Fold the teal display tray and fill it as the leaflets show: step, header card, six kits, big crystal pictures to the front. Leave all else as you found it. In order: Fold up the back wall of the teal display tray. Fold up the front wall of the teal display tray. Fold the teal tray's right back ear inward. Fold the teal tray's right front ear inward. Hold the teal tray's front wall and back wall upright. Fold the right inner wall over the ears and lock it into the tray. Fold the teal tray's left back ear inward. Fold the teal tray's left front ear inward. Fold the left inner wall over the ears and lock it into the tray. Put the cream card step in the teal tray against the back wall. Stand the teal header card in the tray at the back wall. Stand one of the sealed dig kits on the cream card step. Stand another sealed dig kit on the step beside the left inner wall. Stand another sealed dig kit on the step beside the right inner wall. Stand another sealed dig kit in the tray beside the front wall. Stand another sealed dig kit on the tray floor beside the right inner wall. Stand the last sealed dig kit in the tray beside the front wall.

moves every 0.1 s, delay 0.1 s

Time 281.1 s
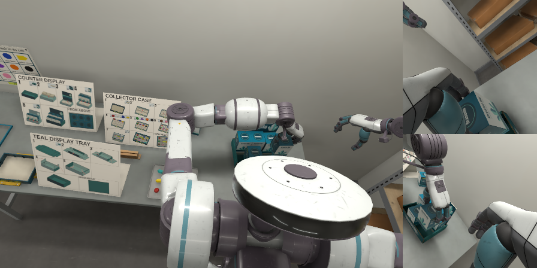C555 R684714406500600500457500590084t522506653i529610655m506610655e727678276 L631755426490598517401491494071t522488654i530396655m506396654e498707413

hold
hold
L497516498502501500500e496506498
L496533495503501500500e494514496
L495545492503501500500
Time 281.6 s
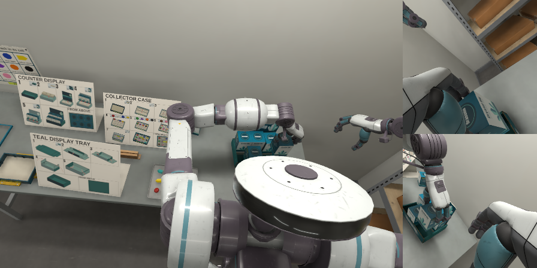C555 R685714406500600500457500590084t522506653i529610655m506610655e727678276 L631756426490598518401491494071t522488654i530396655m506396654e497707413

L496541495504501500500
L496533506505501500500
L497524516505500501500
L498514517504500501500
L499509509503500500500
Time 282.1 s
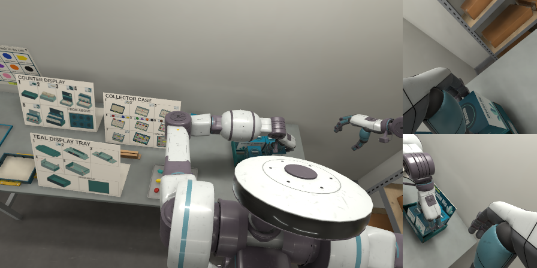C555 R684714406500600500457500590084t522506653i529610655m506610655e727679276 L629775427490596525401491495071t522488654i530396655m506396654e495717410

L499508503
L499510500
L500510500499500500500
L500511501498500500500
L500509502494500499500
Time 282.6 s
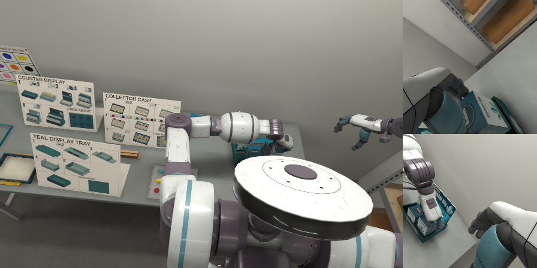C555 R684714406500600500457500590084t522506653i529610655m506610655e727679276 L628780430490596526401491495071t522488654i530396655m506396654e495719409

L500508501491500499500
L500508501493500499500e502500500
L500511500
L500516500499500500500
L500520500
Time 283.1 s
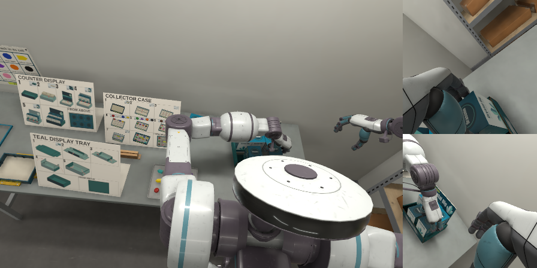C555 R684714406500600500457500590084t522506653i529610655m506610655e727679276 L629785430491598517400491496071t522488654i530396655m506397654e496720408

L500519501
L500514501
L500507501
hold
hold
